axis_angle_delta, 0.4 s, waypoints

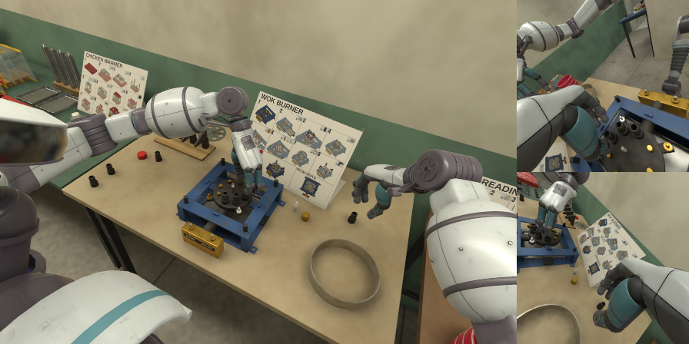R 699 -412 208, -1 1 -100, 75 66 0, 34, tips 22 31 153, 34 85 155, 9 85 154. L 650 -62 151, 0 0 -100, 48 88 0, 35, tips 21 -30 153, 34 -86 155, 9 -86 155. Base. Camera 102 -351 768, 67 30 -68, 46 -88 6

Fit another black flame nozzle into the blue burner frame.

right position: 7.6 0.6 -7.0; rotation: -0.53 -0.82 0.20 0.9; gripper: 3.4; thumb: 0.0 0.0 0.0; index: 0.0 0.0 0.0; middle: 0.0 0.0 0.0
left position: -0.5 3.1 8.0; rotation: -0.01 0.02 1.00 13.3; gripper: 3.7; thumb: 0.0 0.1 0.0; index: 0.0 -0.1 0.0; middle: 0.0 -0.1 0.0
base: -0.1 0.0 0.0
